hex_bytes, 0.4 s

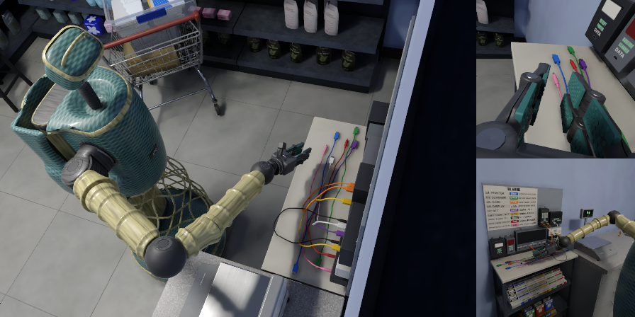R 38 1391 914, 66 43 62, 69 -1 -73, 26. Base. Camera 1503, -13 83 54, 99 15 0

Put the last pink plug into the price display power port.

86C900BAFB1991B6D1C48800800800
